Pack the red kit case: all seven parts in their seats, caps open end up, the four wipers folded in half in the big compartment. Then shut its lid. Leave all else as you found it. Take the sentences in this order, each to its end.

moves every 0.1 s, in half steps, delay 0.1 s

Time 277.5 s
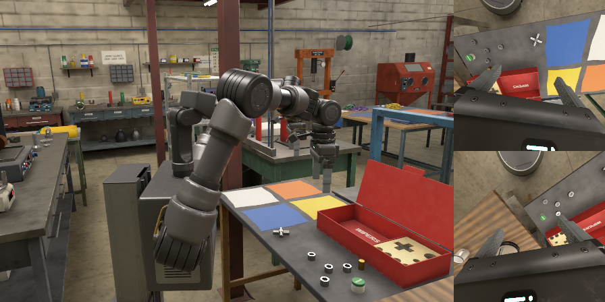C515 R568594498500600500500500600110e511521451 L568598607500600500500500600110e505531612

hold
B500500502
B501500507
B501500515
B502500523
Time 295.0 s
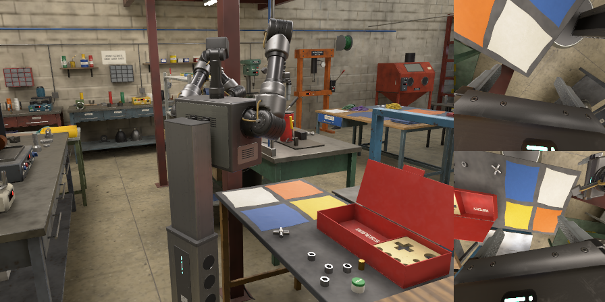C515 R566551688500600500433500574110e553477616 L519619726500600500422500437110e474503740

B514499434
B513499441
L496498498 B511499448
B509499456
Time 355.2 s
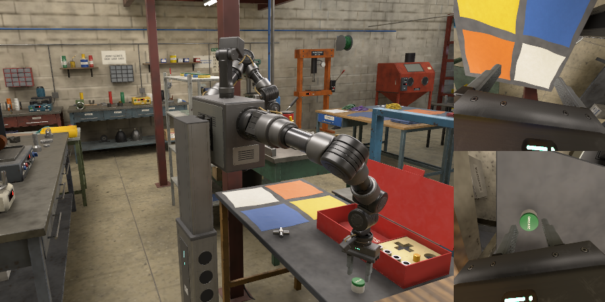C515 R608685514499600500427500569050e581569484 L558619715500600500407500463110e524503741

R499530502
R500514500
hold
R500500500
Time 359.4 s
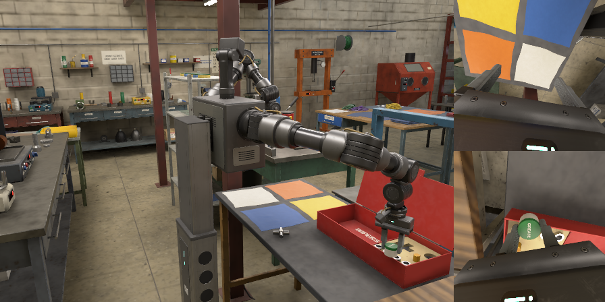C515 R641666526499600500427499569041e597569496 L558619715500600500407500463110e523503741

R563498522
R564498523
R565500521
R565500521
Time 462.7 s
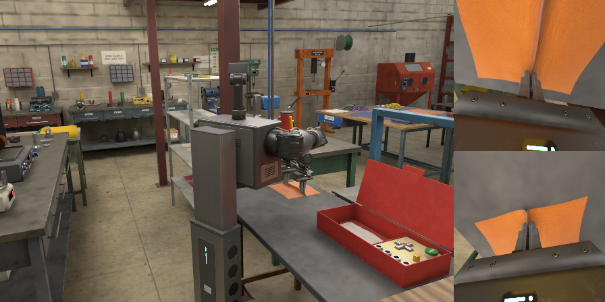C515 R607692739498600505407500464002e608598679 L589693781498600506407501464002e540596751

R501430492 L500430491502498501500
R505432489502498501500 L501432487502498501500
R508436486502496501500e531448479 L503436484502496501500
R512438483501494503500e532448477 L503436479502494501500
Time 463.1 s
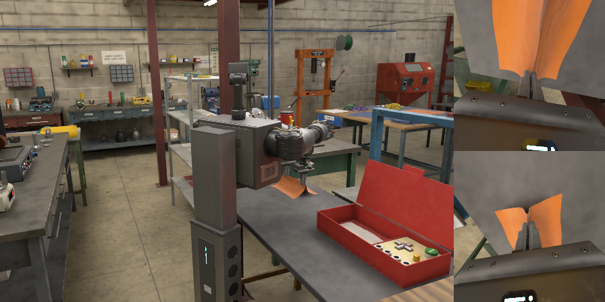C515 R607679737498600507407501463002e614589676 L590679779498600508407501463002e538584753

R514438478501492503500e537450471 L504438473501492503500
R517440473502492501500e537452466 L502442466501492503500
R520446465500490500500e535456466 L505448456500490500500
R521454459498488499500 L503454451501488498500
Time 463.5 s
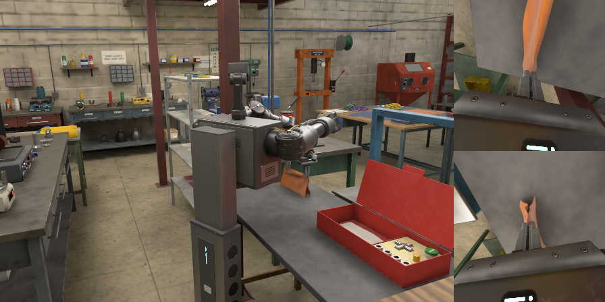C515 R611666732497600508409501458002e621579670 L590667773496600509409500458002e537574753

R520462456498486499500 L500460447499486497500
R519468454499486497500 L500468443499486497500
R518472451499484497500 L497472439499484497500
R517472448499484497500 L496474437499484497500
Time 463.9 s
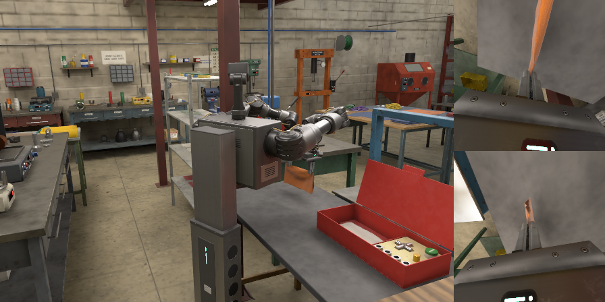C515 R615659723498600507414502450002e629572662 L591659762498600509414502449002e535567753

R517472448499484497500 L494472436497484497500
R515472452498484495500 L494472436497484497500
R510472454498484495500 L492472439499484497500
R507470455497486497500 L490472440499486497500e494470493
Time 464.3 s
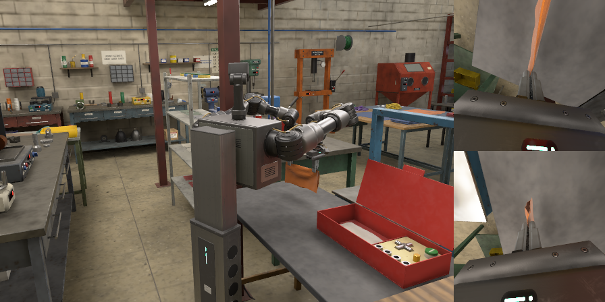C515 R618653713500600507420504440002e635566654 L590653749499600507420504440002e534563753

R505468456497486497500e509458467 L484468442497486497500e492466494
R501468459497486497500e503448469 L481468441497486497500
R494468460497486497500e500450471 L479468444497486497500
R491468461497486497500 L476470447497486497500e488462492
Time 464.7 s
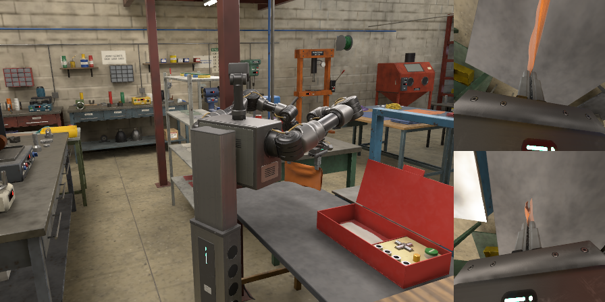C515 R619647705502600506427505432002e637558647 L587647737501600506427505432002e532557752

R492472465497488497500 L477474454497488497500e488462492
R491476472497490497500 L479476460497490497500
R492482479499492497500 L484482468498492499500
R493488486498494499500 L488488479498494499500
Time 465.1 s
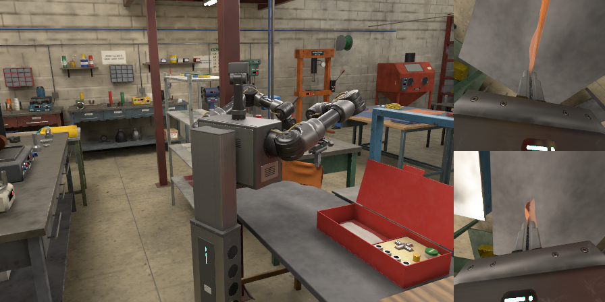C515 R617641698504600504433506426002e638552642 L582641728503600505433506426002e530550751

L494494489
R499498497
hold
hold
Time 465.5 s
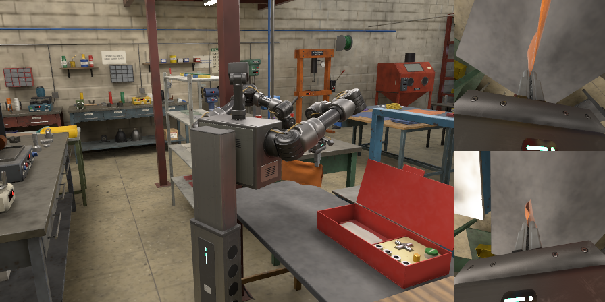C515 R616640696504600504434505425002e638550641 L581640726504600504434506425002e529549751

hold
R500500500
B501500497
B501500489
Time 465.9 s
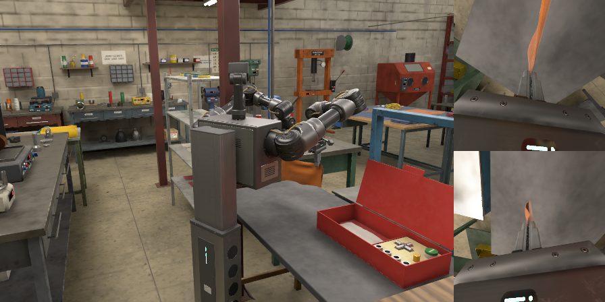C515 R616640696504600504434505425002e638550641 L582640726504600504434506425002e529549751

L500500500 B500500477
B499500466
R502498495 B500500456
L502498495 B500500447
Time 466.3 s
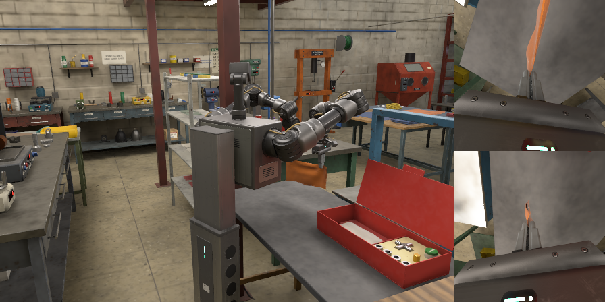C515 R621640688504600503429505430002e638550633 L588641720504600504429506430002e536550750

R502500496 B500500440
B500500432
B500500427
B500500424
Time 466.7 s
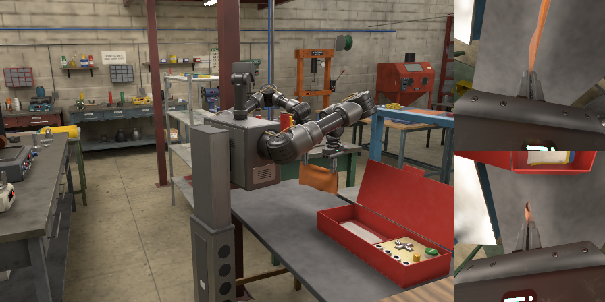C515 R630640665504600503417505444002e637550610 L604641703504600503417506444002e557549742

B499500420
B499500419
B500500419
R498498499 L498500499 B500500419
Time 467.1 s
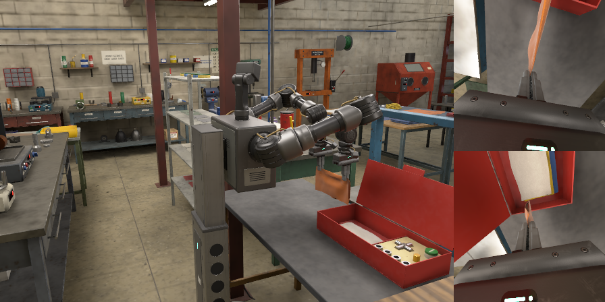C515 R635640634505600502406505465002e629550579 L618640677505600502406506465002e581549727

B500500424
B499500427
B499500433
B499500440
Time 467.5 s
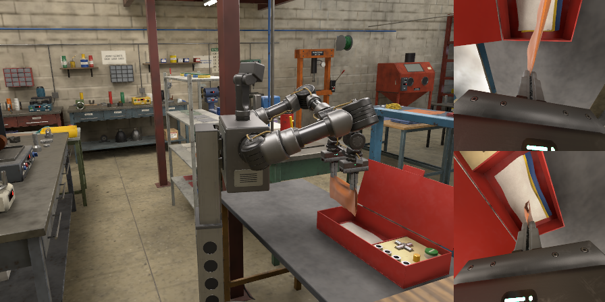C515 R633640605505600501401505487002e614550552 L626641650505600501401505487002e602550706

L498498504 B500500448
R501500503 B500500458
B500500467
L500500504 B500500478
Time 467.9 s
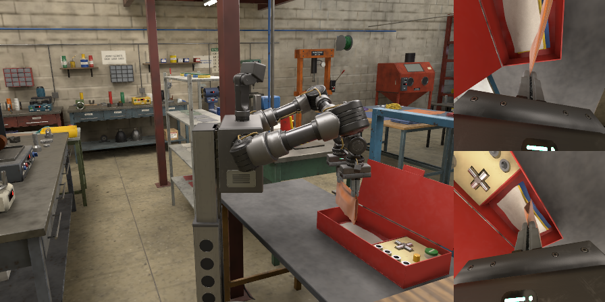C515 R627640586505600500400505502002e600550536 L627640632506600500400506502002e612549690

R499500502 B500500489
R500500504 L500500504
R500500504498500499500 L500500504
hold
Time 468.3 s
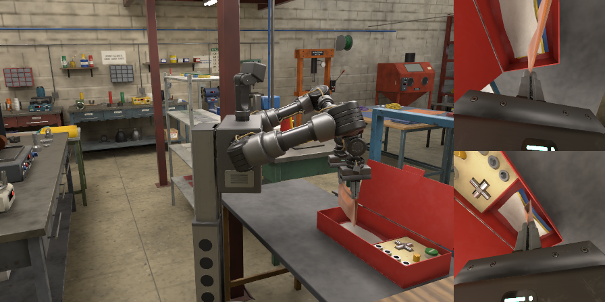C515 R626640583505600500400505505002e596551532 L627640628506600500400506505002e615549685

hold
hold
hold
hold
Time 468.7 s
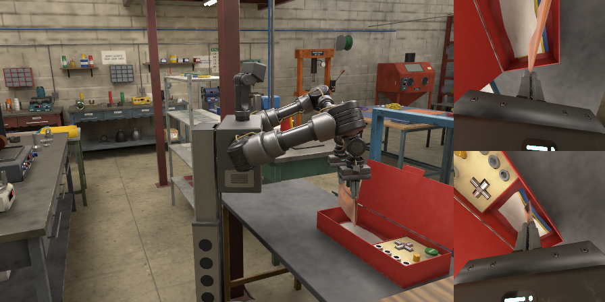C515 R626640583506600499400506505002e596550532 L627640629506600500400506505002e615550686

hold
hold
hold
hold
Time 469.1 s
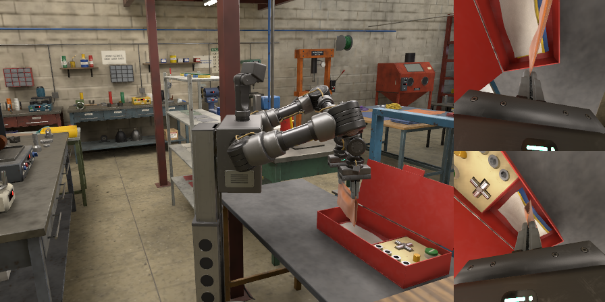C515 R626640583506600499400506505002e596550532 L627640629506600500400506505002e615550686

hold
hold
hold
hold
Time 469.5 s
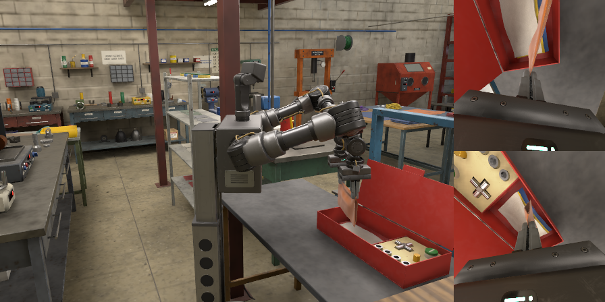C515 R626640583506600499400506505002e596550532 L627640629506600500400506505002e615550686

hold
hold
hold
R513500500501494498500 L504500500501494498500
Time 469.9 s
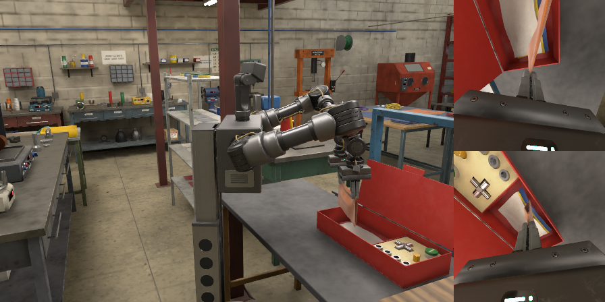C515 R626640583506600499400506505002e596550532 L627640629506600500400506505002e615550686

R527500499500488496500 L509498500500488496500
R543502498501482494500 L516498499500482496500
R553502500501478494500 L521498498501478494500
R559500501500478491500 L523500497501476492500
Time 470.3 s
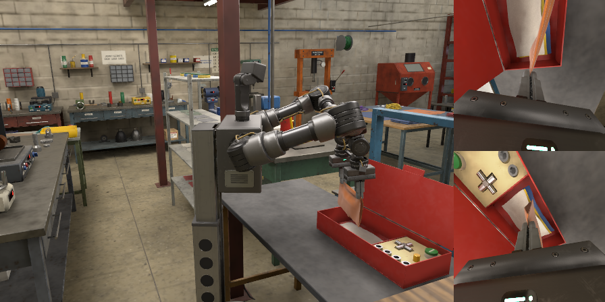C515 R632640583508600500400508495002e597551533 L630640629508600501400508495002e615550685

R559498501500478491500 L525500498500478491500
R558498502501480492500 L527500499500480491500
R557500506501482492500 L529500500501482492500e494492484
R558502509501484489500 L532502502501484492500e488482477
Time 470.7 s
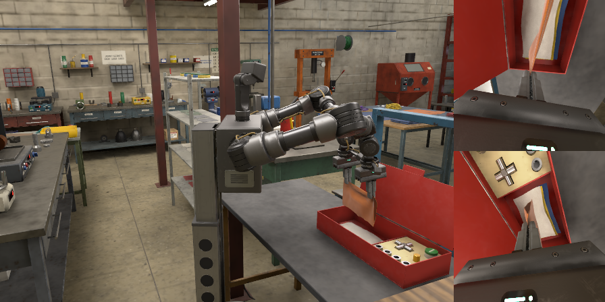C515 R645640583513599503403513480002e598552536 L635640628514599503403514480002e615550683

R558502509502484490500 L534502502502486490500
R558506509502486490500 L535506505502486490500
R555514510502488490500 L537512506502488490500
R552522511502490490500e511518518 L539522507504490491500
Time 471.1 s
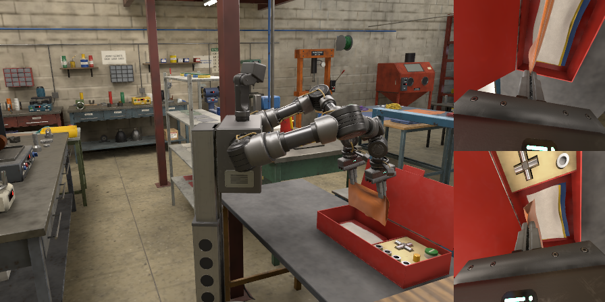C515 R656641585519598506407520470002e600555540 L642641629519598506407520470002e613548679

R550528512502492490500 L538528508504492491500
R543534511501494492500 L533534509503494493500
R535542509502496495500 L530540507
R527546508 L524548509
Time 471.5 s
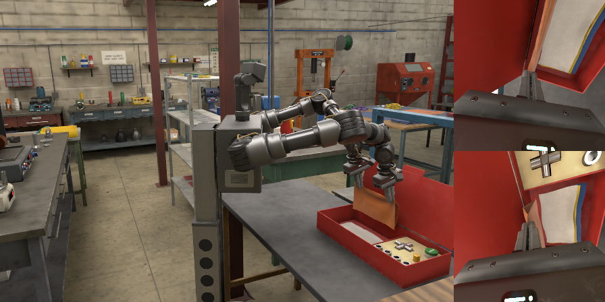C515 R666648588524597508410525466002e603560544 L650648630524597510410526466002e615553676

R521550507 L521550507e515544505
R513546506 L513548506
R507540503 L507540503
R502532501 L501530503
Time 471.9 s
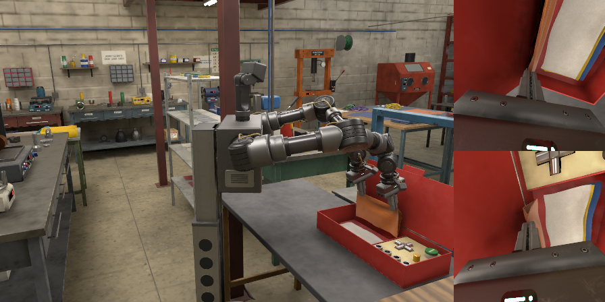C515 R670657589524597509410526466002e606568548 L653657632524597510410526466002e618561676

R500522500 L500520500
R500510500 L500512500
hold
hold
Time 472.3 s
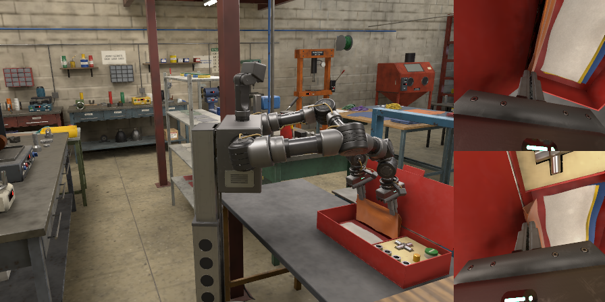C515 R670661589525596509410526466002e607571548 L654661632524597510410526466002e618565675

hold
hold
R500500500
R500502500
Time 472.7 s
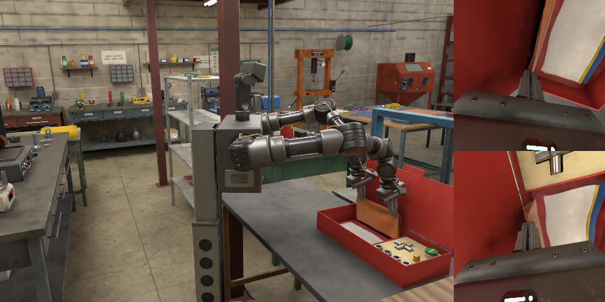C515 R670661589525596509410526466002e607571548 L654661632524597510410526466002e618565675

R496508498 L496508500
R491514496 L490516498
R483522494 L483522494
R476524491 L477524492500498500500
